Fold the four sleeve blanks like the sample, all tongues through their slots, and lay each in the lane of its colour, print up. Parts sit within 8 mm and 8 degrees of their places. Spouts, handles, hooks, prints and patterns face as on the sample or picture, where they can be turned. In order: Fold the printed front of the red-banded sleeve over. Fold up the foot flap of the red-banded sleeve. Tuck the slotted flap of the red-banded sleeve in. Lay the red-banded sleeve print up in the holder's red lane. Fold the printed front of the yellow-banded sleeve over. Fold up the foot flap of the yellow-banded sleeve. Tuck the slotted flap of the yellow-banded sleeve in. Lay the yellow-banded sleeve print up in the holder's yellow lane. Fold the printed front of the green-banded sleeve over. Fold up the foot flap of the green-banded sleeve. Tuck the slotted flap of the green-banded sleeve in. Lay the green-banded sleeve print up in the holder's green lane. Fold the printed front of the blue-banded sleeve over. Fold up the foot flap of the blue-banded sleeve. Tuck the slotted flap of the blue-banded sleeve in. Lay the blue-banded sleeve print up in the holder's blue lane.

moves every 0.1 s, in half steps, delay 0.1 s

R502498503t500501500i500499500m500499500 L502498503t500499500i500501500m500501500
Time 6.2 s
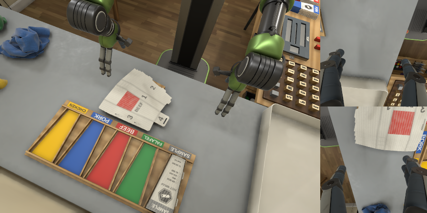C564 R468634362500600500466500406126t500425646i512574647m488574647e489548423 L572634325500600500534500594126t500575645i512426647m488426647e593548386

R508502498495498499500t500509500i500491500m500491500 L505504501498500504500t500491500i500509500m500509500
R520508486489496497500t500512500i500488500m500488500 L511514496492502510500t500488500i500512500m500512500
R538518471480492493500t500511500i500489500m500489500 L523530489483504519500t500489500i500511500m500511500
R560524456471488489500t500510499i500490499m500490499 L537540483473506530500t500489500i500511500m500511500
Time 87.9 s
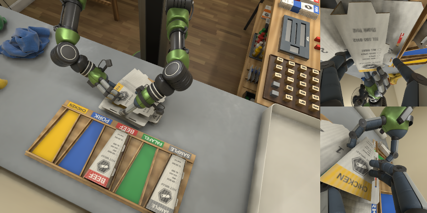C564 R474650327574528439481422441033t500447645i512499640m488495637e435584430 L485653324448582522444486418090t500554646i512447646m488446647e528605412

hold
hold
R500502504
R499502503
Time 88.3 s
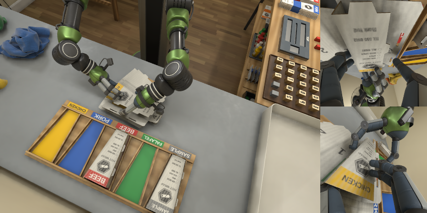C564 R475650329573528438480422441033t500447645i512499640m488495637e435586432 L485653324448582522444486418090t500554646i512447646m488446647e528605412

hold
R499502503
L501498506
L503494510
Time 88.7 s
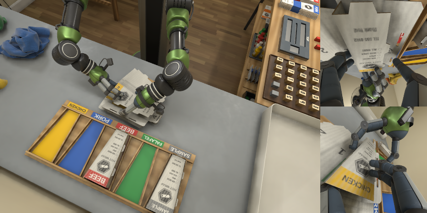C564 R474650329574528438480422441033t500447645i512499640m488495637e435586432 L485653324448582522444486418090t500554646i512447646m488446647e528605412

L510478508
L518462503
L539456496503500498500
L562464487507500496500
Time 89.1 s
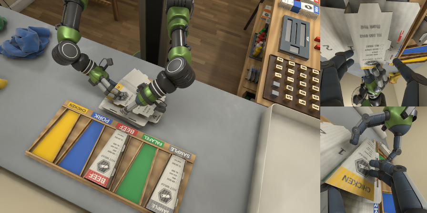C564 R474650329574528438480422441033t500447645i512499640m488495637e435585432 L487649324448583522444486418090t500554646i512447647m488446647e528605413

L581480480510500494500
R499502503499502503500 L593494476512500493500
L595504477512500493500
L593506476511500491500
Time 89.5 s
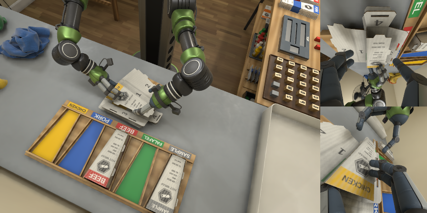C564 R474650329573528438480422441033t500446645i512499640m488495637e435586432 L501646321450583527444493418090t500554646i512447647m488446647e530605408

R499502503498500501500 L575506482509500492500
L555504486
L533502492505502497500
L517500497
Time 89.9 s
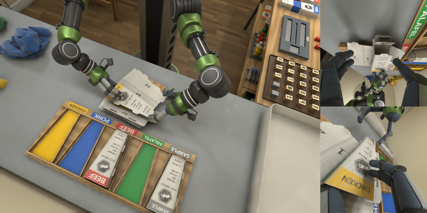C564 R474650328573529438480422441034t500446645i512499640m488495637e435586432 L514647318453583531444499417090t500554646i512447647m488446647e533603401

L506498499
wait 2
L499498503
hold
L501498502
R500502504497500502500 L513500499509498507500
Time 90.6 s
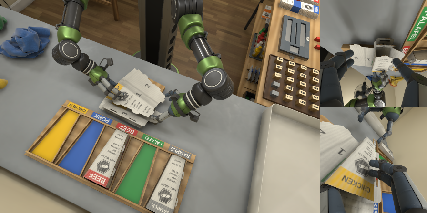C564 R474650328573529438480422441034t500446645i512499640m488495637e435586432 L515647317454583532443500418090t500554646i512447647m488446647e534602399

L528502497519496512500
R500502504496498505500 L541504495528494521500
R500502504496498505500 L548504491535494524500
R500502504 L551508491536494525500
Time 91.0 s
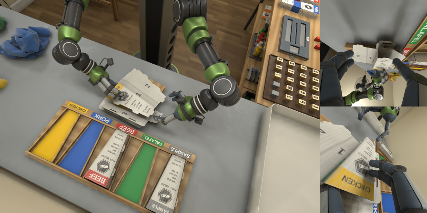C564 R475650329573529438481421442034t500446645i512499640m488495637e436586433 L520648317447574540445505417090t500554646i512447647m488446647e536601394

R500502504 L548512495535496524500
L532530502527496519500
L513546511519498512500
L491550519
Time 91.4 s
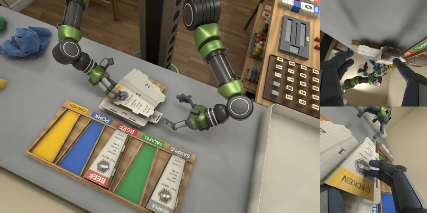C564 R475650329573529438482420442034t500446645i512499640m488495637e436587433 L527651316436557551446514417090t500554646i512447647m488446647e544594382

L475536524
L469512525502500503500
L469492523501502506500
L470484520503502510500
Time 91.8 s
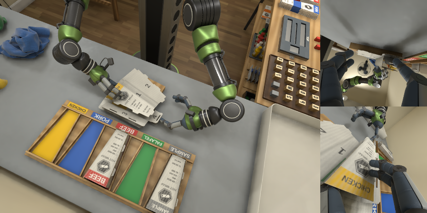C564 R475649329573529438482420442034t500446645i512499640m488495637e436587433 L523657320435554553446515417090t500554646i512447647m488446647e543594382

L470486520502502508500
L473490518503502505500
L477494516503502505500
L482496513
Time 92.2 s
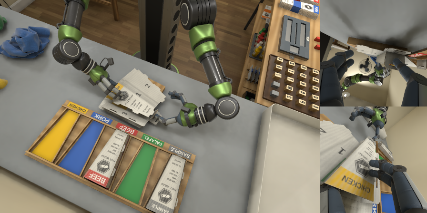C564 R475649329573529438482420442034t500446645i512499640m488495637e436587433 L518655323433550555444514418090t500554645i512447647m488446647e541596385

L484498509
L489498509
L494498506
L504500495499500498500
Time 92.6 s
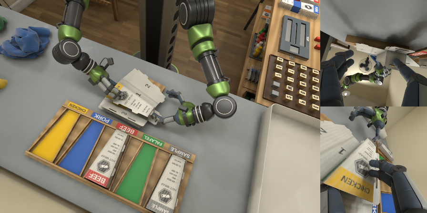C564 R475650329573529438482420442034t500446645i512499640m488495637e436587433 L516654324432549555444514418091t500554645i512447647m488446647e540597386

L514500476498496497500
L505504449497492495500
L487506431498488492500
L473508430498490492500
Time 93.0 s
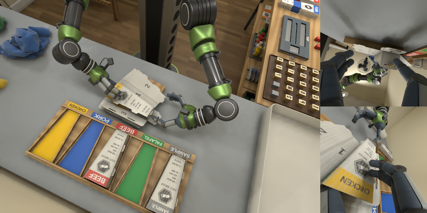C564 R475650329573529438482420442034t500446645i512499640m488495637e436587433 L517655318432551552446514417090t500554645i512447647m488446647e541595383

L469506444498490492500
L477504465
L485502483
hold
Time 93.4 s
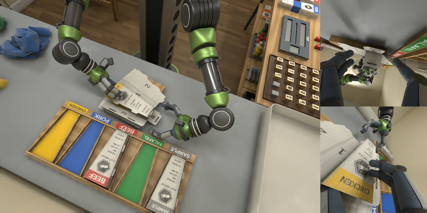C564 R475650329573529438482420442034t500446645i512499640m488495637e436587433 L513656309431554549451516414090t500554645i512447647m488446647e541591375

hold
hold
R499504503 L493498504502504499500
R498504504 L483500507506508499500
L476502507510512497500
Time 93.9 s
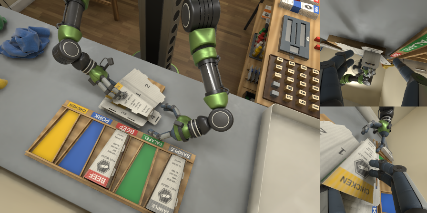C564 R475650329573529438482420442034t500446645i512499640m488495637e436587433 L512657308431554549451516414090t500554645i512447647m488446647e541590374

L473506509512512497500
L473506509512512497500
L472504512510514497500
L472490516504520495500
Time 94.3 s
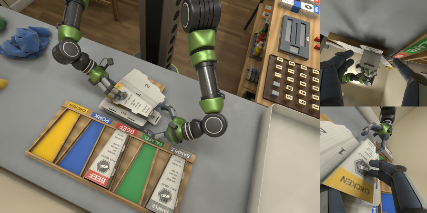C564 R474650329573529438482420442033t500446645i512499640m488495637e436587433 L508658310436551557446522419090t500554645i512447647m488446647e539586368

L472480523497524495500
L464478533486524492500
L457484541475520489500
L453490546465514488500
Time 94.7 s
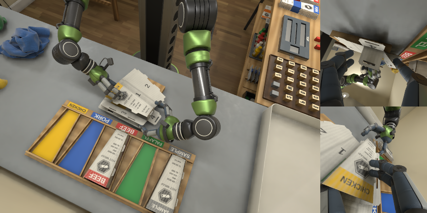C564 R474650329573529438482420442033t500446645i512499640m488495637e436587433 L504656313445554564437523426090t500554645i512447647m488446647e536587369

L455494545461506488500
L456496544459496489500
L457498541461490488500
L461500537463486489500
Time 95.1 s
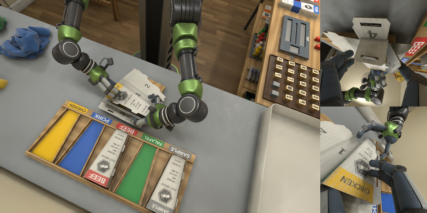C564 R474650329573528438482420442033t500447645i512499640m488495637e436587433 L496655320453571553434512426091t500554645i512447647m488446647e530599388

L465500532468488489500
L477500520478490494500
L488498512
hold
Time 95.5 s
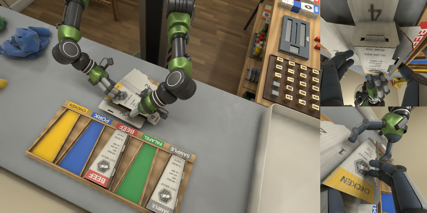C564 R474650329573528438482420442033t500447645i512499640m488495637e436587433 L490656324455582535440501420091t500554645i512447647m488446647e528604405

hold
hold
L499498503i500509500m500507500
Li500512500m500511500
L497496502i500512500m500511500
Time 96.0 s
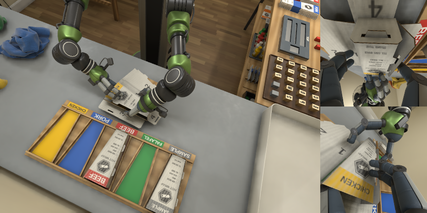C564 R474650329573529438482420442033t500447645i512499640m488495637e436587433 L490656325454583533441500419090t500554645i512448647m488447647e528604407

L497494502i500512500m500511500
L497494502i500505500m500511500
L497494502499498498500i500505500m500505500
Li500504500m500505500
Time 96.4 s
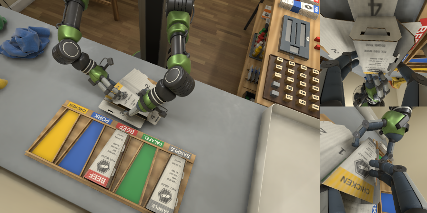C564 R474650329573529438482420442033t500447645i512499640m488495637e436587433 L489655325454583533441500419076t500554645i512462647m488461647e528604407

Lt500495500m500502499
R499498503 Lt500486501i500509499m500508499
R499496503 Lt500478499i500514497m500514497
R499494503 Lt500480499i500515497m500515497
